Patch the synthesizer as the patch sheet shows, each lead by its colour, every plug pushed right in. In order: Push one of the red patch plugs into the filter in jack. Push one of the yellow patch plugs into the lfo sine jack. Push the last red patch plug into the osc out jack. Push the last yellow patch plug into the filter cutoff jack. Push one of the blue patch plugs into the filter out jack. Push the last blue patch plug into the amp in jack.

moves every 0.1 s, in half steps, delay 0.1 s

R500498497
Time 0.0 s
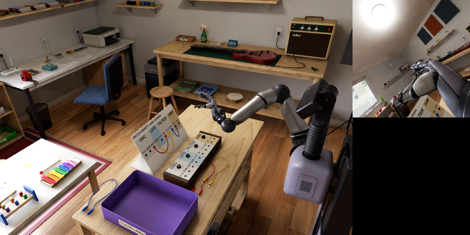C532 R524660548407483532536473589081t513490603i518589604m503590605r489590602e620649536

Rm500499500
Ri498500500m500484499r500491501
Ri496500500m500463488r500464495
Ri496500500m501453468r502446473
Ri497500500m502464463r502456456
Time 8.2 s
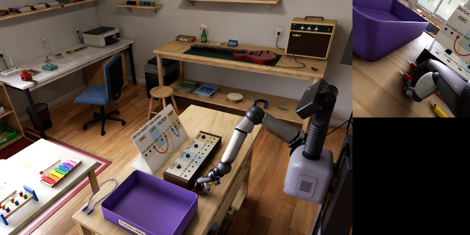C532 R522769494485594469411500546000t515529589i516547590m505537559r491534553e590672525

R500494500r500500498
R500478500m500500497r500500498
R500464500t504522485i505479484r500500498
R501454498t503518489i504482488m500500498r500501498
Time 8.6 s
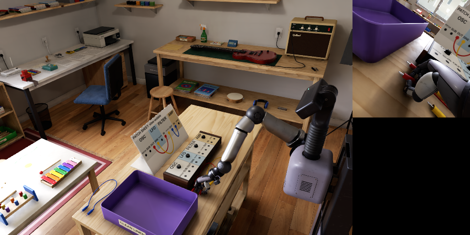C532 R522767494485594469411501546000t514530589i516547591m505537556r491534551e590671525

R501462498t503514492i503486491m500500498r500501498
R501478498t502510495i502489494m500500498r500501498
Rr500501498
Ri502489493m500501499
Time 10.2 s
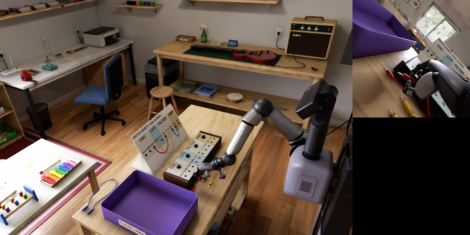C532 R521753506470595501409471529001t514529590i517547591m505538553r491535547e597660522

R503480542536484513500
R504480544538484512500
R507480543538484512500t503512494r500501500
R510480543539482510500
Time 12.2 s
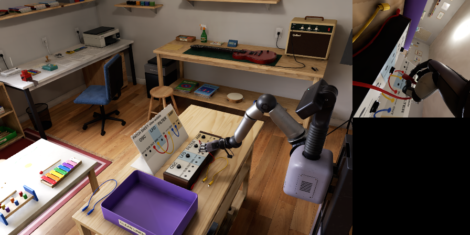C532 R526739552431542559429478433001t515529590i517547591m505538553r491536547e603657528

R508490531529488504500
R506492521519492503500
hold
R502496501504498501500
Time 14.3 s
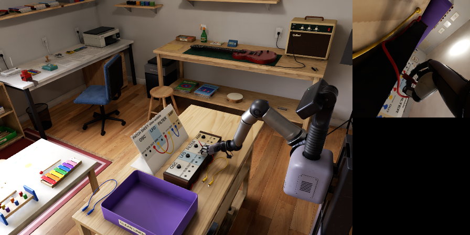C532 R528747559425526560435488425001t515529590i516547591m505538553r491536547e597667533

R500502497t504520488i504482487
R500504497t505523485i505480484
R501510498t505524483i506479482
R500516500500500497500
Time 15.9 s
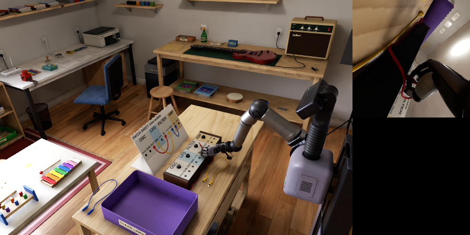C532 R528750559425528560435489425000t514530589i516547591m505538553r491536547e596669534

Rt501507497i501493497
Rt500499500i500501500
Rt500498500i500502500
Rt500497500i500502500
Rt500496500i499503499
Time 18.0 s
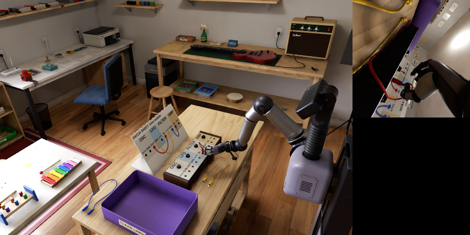C532 R534745552429537560431480430013t514521591i514557591m505536562r491534556e601661531

R501508474459516496500
R501506474457516497500
R503506473457518497500
R503506473457520497500
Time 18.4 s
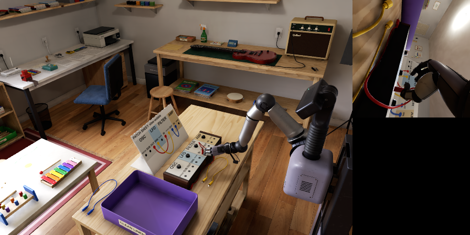C532 R534747548436554555424465445013t514521591i514557591m505536562r491534556e604660534

R503506473457520497500
R501506472459520498500
R502508470459520498500
R502508470459520496500e510504522
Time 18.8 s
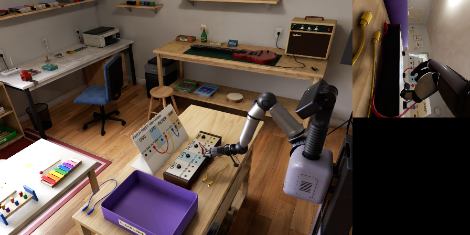C532 R535749543443568546418454466013t514521591i514557591m505536562r491534556e606659536

R502508470459520496500e510506522
R503510473459518496500e508506518
R504510471461518495500e507506514
R502510470460520494500
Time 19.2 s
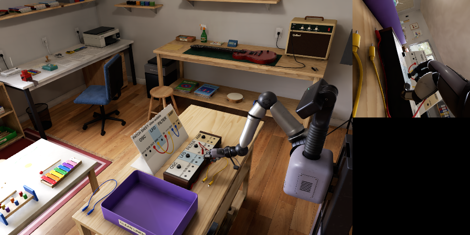C532 R535751537450580533414450489013t514521591i514557591m505536562r491534556e607660540

R502510470460520494500
R504512471460520491500
R505512470461520490500
R507512468461520490500
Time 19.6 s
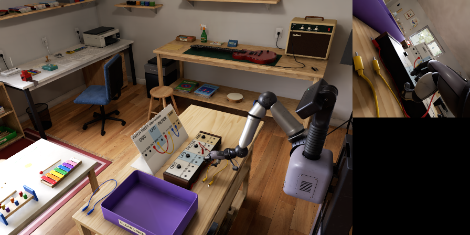C532 R536754532456588518412454512013t514521591i514557591m505536562r491534556e608661542

R509512468461520487500
R512514468462520485500
R513514467462520483500
R515514465462520483500
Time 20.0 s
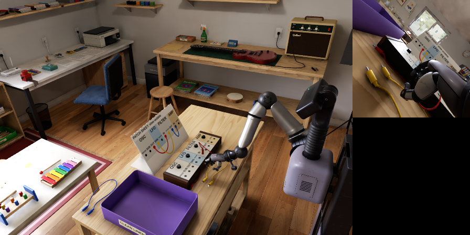C532 R538756526465594501412466533013t514521591i514557591m505536562r491534556e609662543

R516514466463520481500
R518512468466518481500
R519512469469518481500
R517510475475514483500
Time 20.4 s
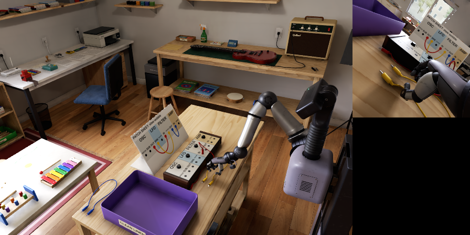C532 R541759520474595482414486550013t514521591i514557591m505536562r491534556e609662543

R512508481482510487500
hold
hold
hold
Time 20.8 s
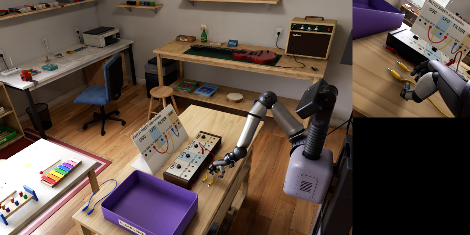C532 R544761516481594472418500557013t514521591i514557591m505536562r491534556e609661542

R501498498
hold
R500500497
R491506492500504500500
R482514484500508500500
R473524476500510500500
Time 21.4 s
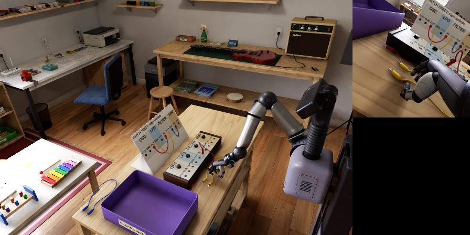C532 R543761515480594472418500558013t514521591i514557591m505536562r491534556e608661541

R467530474501512498500
R474532478
R485530484500506500500
R494524492
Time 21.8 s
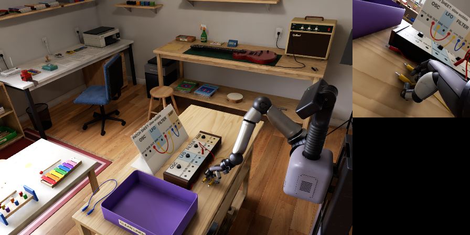C532 R538767511480594474422501563013t514521591i514557591m505536562r491534556e600665536

R498516496
R500508497502500501500
R501504498
hold
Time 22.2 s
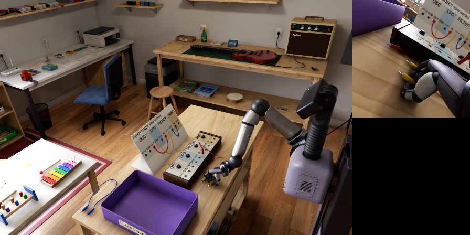C532 R537769511478594474423500563013t514522590i514557591m505536562r491534556e598668536

hold
Rt500504501i500496501
hold
Ri500495500
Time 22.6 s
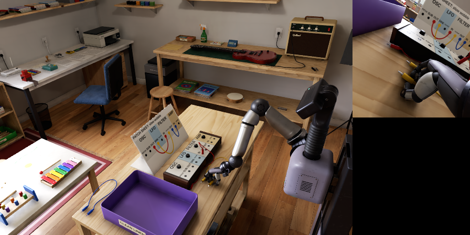C532 R537769511478594474423500563011t515523590i514556591m505536562r491534556e598668536

Rt500503500i501495500
Ri501495500
Ri501495500
Rt499503500i500495500
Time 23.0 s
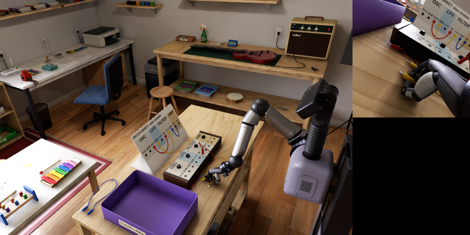C532 R537769511479594474423500563005t515526590i515550591m505536562r491534556e598668536

Ri500495500
Rt500503499i501496498
Rt501513493i503488491m500500498r500500498
Rt503522486i505481484m500500497
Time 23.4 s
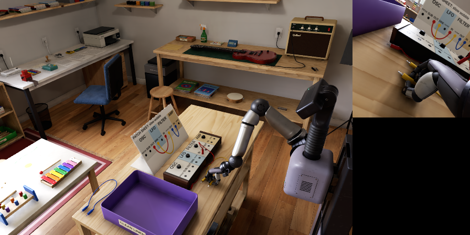C532 R537769511478594474423500563003t515527590i516547591m505536562r491534556e598668536

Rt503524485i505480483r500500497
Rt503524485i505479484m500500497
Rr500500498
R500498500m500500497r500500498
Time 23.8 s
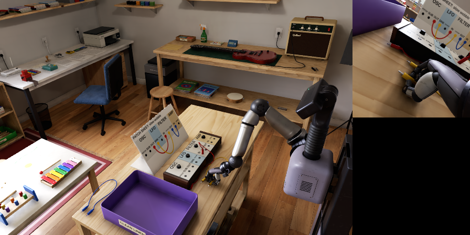C532 R537769511478594474423500563000t515529589i516546590m505536558r491534553e598668536

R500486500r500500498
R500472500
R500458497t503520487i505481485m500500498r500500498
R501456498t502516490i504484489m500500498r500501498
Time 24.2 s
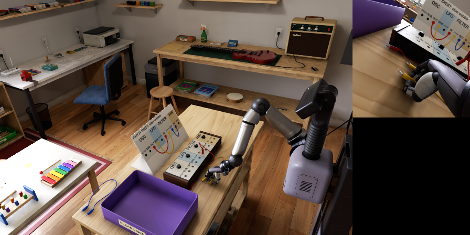C532 R537767511479594474423500563000t515529590i516546591m505536556r491534551e599666536

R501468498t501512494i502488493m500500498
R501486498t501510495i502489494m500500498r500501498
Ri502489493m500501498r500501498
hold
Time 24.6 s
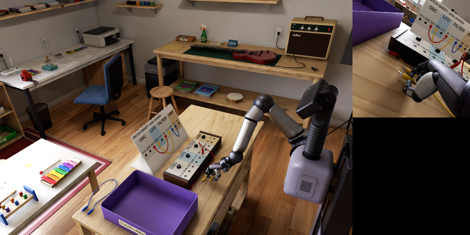C532 R537762511479594474423500563001t515528590i517546592m505537553r491535548e602661534

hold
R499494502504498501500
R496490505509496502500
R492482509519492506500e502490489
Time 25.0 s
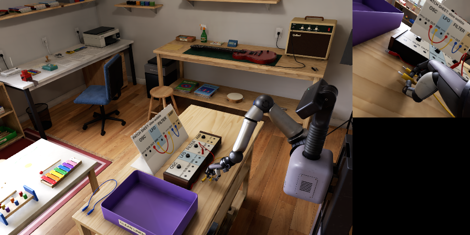C532 R537761511478594475422499563002t515528590i517546591m505537552r491536547e602661534

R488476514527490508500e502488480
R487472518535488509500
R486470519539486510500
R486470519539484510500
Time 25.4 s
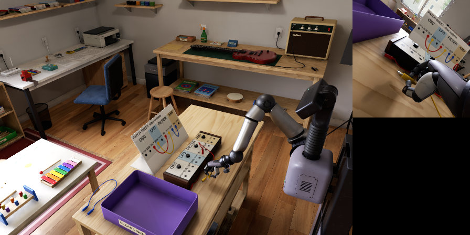C532 R535757514475596490419485556002t515528590i517546591m505537552r491536547e602659530

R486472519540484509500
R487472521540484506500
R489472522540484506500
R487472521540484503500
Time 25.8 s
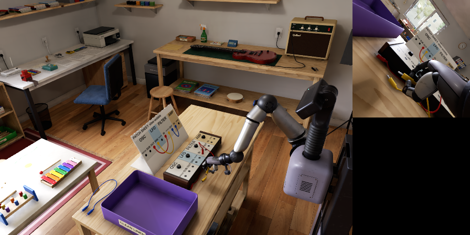C532 R532752519471595511415469542002t515528590i517546591m505537552r491536547e602656524

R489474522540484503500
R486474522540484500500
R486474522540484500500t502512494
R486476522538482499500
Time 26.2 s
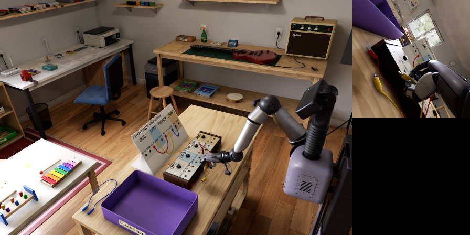C532 R530748524467589531412460524002t515528590i517546591m505537552r491536547e602654517

R489476522540482498500
R489478522539482495500
R487478521539484495500e499498486
R486478519539484495500e499500502
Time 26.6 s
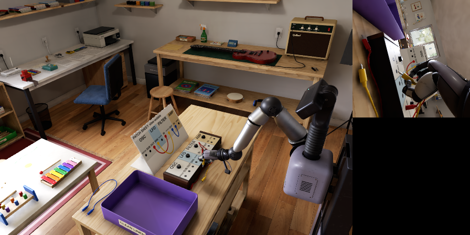C532 R527743529465580548409458504001t515528590i517546591m505537552r491536547e602653511

R484478521538484493500e499500502
R484478521539482492500e500500500
R484478518539482492500e500500500
R483478517539482492500e500502503
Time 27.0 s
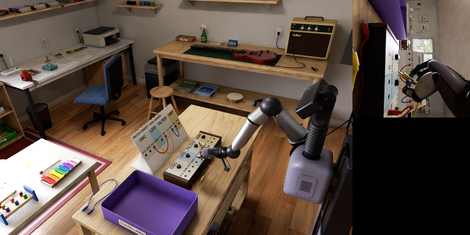C532 R524739533462569562408464484001t515528590i517546591m505537552r491536547e602653511

R483478517539484492500e498502509
R483480517540484490500e497502503
R484480515542486492500e496502502
R485480514541486493500e496504502
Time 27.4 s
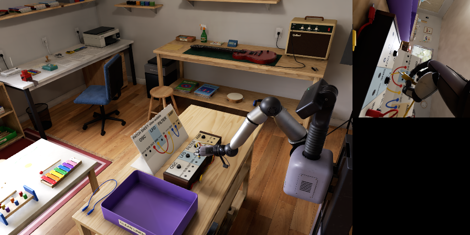C532 R521735537459554573409475467001t515528590i517546591m505537552r491536547e602653512

R485482514539486492500e495504496
R487486512538488493500e493506499
R488494511535488494500t503512494e490510505
R491514508528492495500e482520511
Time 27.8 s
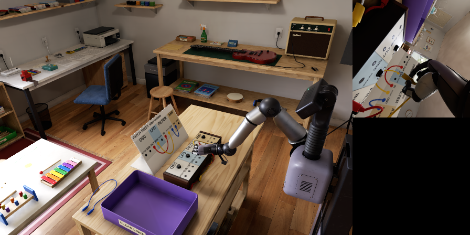C532 R518731539454537581411489455001t515528590i517546591m505537552r491536547e601654512

R495532506518494497500e476528519
R499540502e476530524
R500534500e482524527
R501520498e491516519
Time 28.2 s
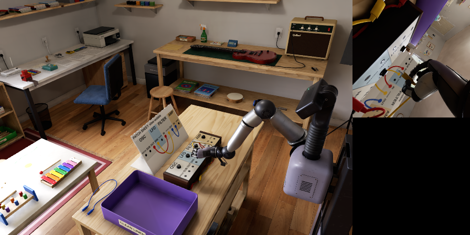C532 R517737541452529583413496451001t516528590i517546591m505537552r491536547e597658514

Re496508510
hold
hold
R501508498503500497500
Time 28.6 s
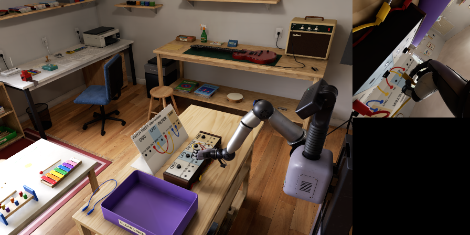C532 R517738541452529583413496451001t516528590i517546591m505537552r491536547e596660517

R503520500505500494500
R504530498507500492500
R504532498508502494500
R504528498507502495500
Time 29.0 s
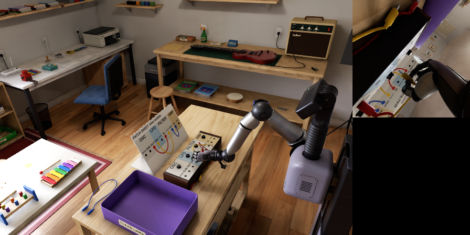C532 R518742541453528584413500451001t516528590i517546591m505537552r491536547e594662516

R501522498
R501516498
R501512498
R501508498
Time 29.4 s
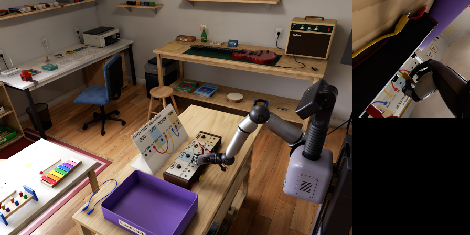C532 R518746541454527585412502452001t516528590i517546591m505537552r491536547e592665515

Rt502514493i502487491
Rt503517491i503484489
Rt504519489i504483487
Rt504521487i504481485
Rt505524484i506479482
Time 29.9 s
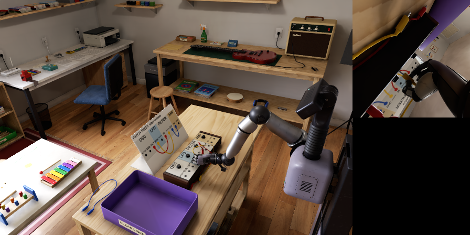C532 R518746541454527585412502452001t515528589i516546591m505537552r491536547e591665515

R500500500500500497500e504496511
R498492499502500494500t505525483i506477481e508492515
R498486499502500494500e512488516
R498482496502498494500t504523485i506478483e514488512
